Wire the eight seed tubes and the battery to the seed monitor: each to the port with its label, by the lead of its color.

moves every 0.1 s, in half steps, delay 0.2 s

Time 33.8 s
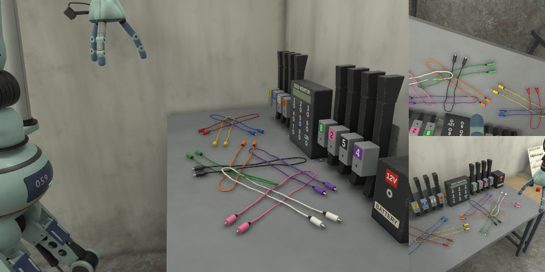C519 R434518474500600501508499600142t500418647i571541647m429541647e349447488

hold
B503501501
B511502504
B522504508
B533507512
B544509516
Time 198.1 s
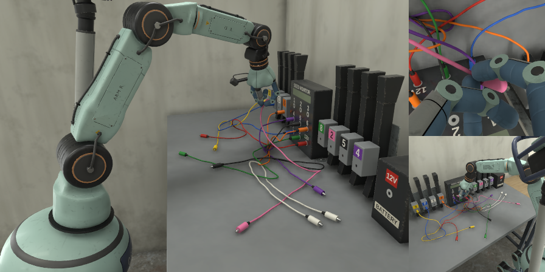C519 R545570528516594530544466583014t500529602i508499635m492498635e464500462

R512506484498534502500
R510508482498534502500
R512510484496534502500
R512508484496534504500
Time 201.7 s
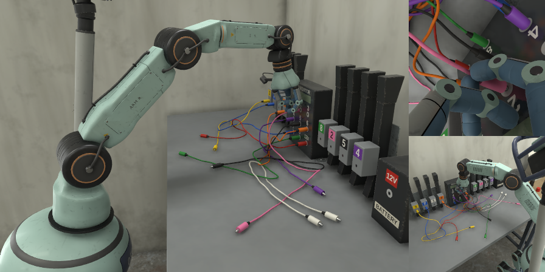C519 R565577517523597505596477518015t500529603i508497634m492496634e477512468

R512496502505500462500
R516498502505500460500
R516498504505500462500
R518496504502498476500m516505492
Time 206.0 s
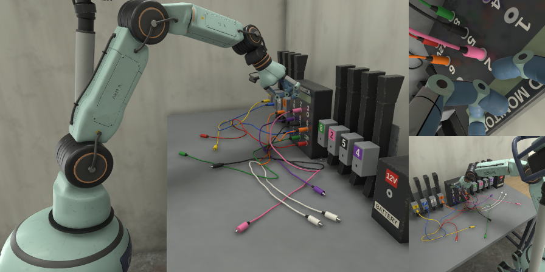C519 R564566517558581510579441516034t500526605i521512632m479512633e460497460

hold
R472498490500502500500
R444496475500504500500
R443498447500514502500
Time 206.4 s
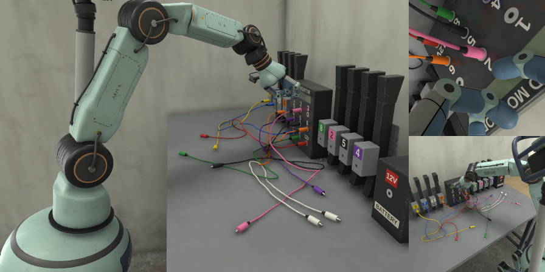C519 R562566516558581509580441515035t500528602i521512632m479512633e458496459

R459506419500526506500
R480512404500532510500
R492514402500532510500
R496514398500532508500
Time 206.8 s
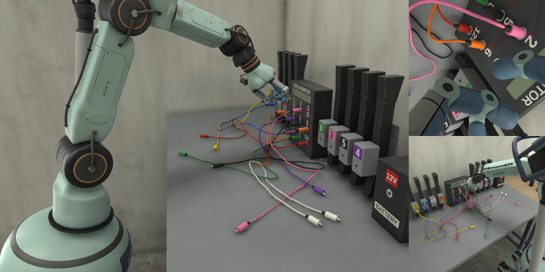C519 R553567500556583500583444502035t500528602i521512632m479512633e450491452

R498514400500532508500
R498516398500532508500
R498516398500532508500
R498514400502532506500
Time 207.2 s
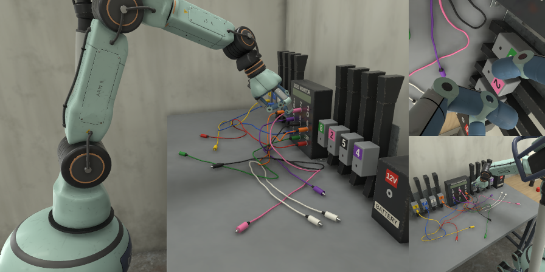C519 R552570477549586488584449481035t500528602i521512632m479512633e448489447

R498514400502532506500
R498514398502532508500
R498516396502532508500
R498516398504534506500
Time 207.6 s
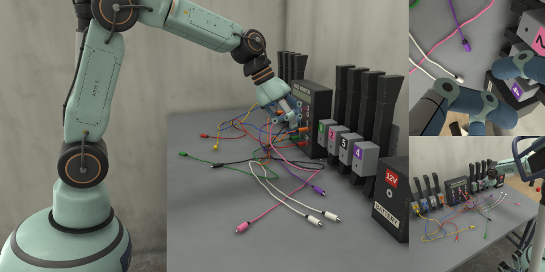C519 R552573455541589479580454461035t500528602i521512632m479512633e448489445

R498516398504534504500
R498522400504532504500
R498532402504532506500
R499546412504532506500
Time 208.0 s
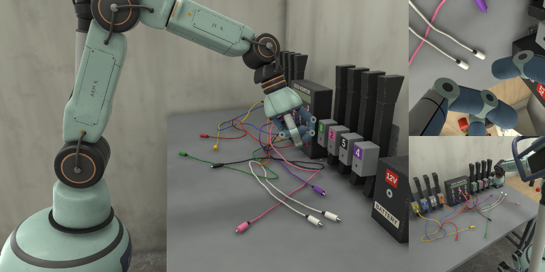C519 R551578433531591474569459440035t500528602i521512632m479512633e451490442

R499556426504530504500
R499562442504526504500
R499560458504522502500
R500552472502516500500
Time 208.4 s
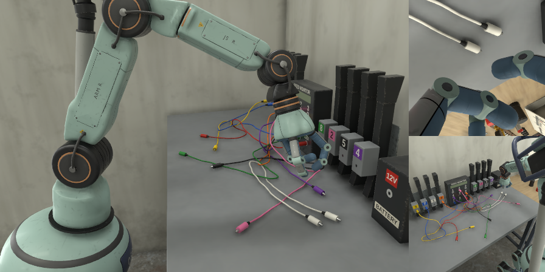C519 R551589416521594471556465425035t500528602i521512632m479512633e459494439

R498542482500508500500
R500524490500504500500
hold
hold
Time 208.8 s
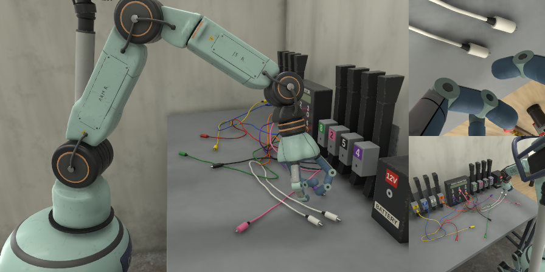C519 R551598411518594471549466420035t500528602i521512632m479512633e464497438

hold
hold
R498520504500498500500
R496540508500496500500
R496546508500494500500
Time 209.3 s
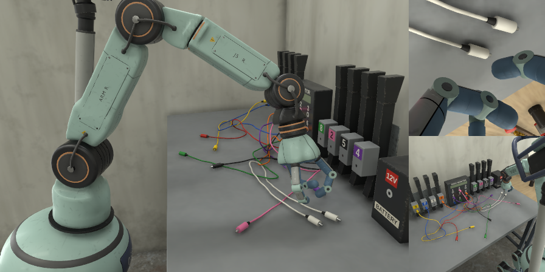C519 R551600412518594471549466420035t500528602i521512632m479512633e465497438

R498544504
R498536502
R498526502
R500514502
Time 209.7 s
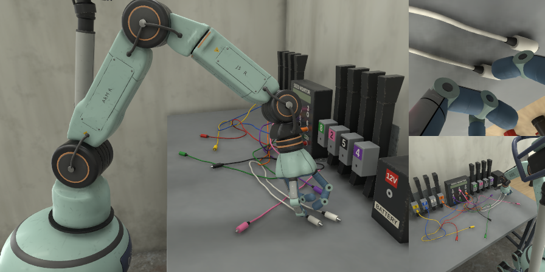C519 R550609413519594471552466421035t500528602i521512632m479512633e468499438

R500504500
hold
hold
Ri490494503m511494503
Ri488493503m512493503
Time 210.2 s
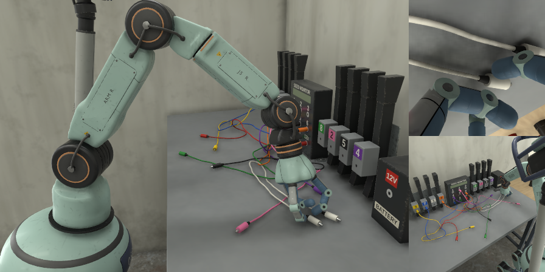C519 R550611413519594471551466421035t500528602i521512632m479512633e469500438

Ri486492499m514492499
Ri483491493m517490493
Ri483490490m517490490
Ri482492488m518491488
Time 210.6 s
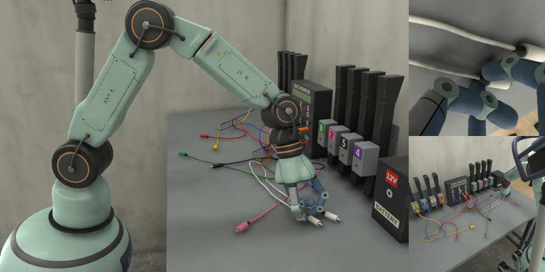C519 R550611413519594471551466421017t500528602i509505634m490505635e469500438

Rm518495488
Ri483498489m517498489
hold
hold
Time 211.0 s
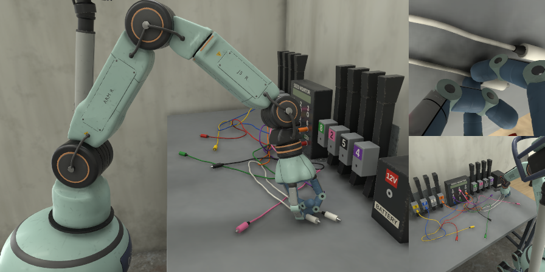C519 R550611413519594471551466421014t500528602i508498634m492498634e469500437

R500476500
R500450500
R500432500
R500426500
